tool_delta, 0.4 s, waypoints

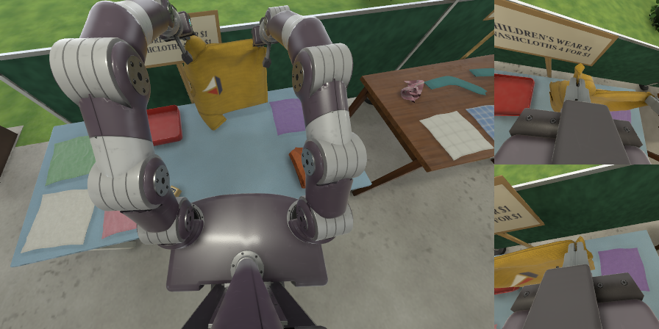R 53 408 725, -14 65 75, 98 -2 21, 4. L -217 348 662, -3 62 79, 98 -14 14, 4. Base. Camera 841, 0 91 42, 100 0 0

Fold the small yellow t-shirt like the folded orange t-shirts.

R500500500500500500496 L500500500500500500502
